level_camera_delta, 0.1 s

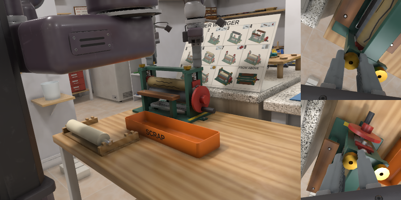R 157 123 915, -1 100 0, -23 0 -97, 24. L -7 122 1104, 0 100 0, -48 0 -88, 24. Base. Camera 324, -3 26 97, 99 10 0

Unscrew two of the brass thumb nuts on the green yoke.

R501499500501440499476 L499500499500441501476 B500500500
